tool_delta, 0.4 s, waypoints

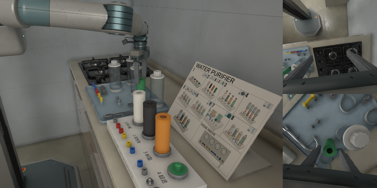R -8 404 1110, 0 100 0, 47 0 88, 68. L -472 81 1531, 0 100 0, -38 0 93, 128. Base. Camera 532, 0 40 91, 100 1 0

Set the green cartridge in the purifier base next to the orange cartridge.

R500500532500500501500 L500500500500500500500 B501500500
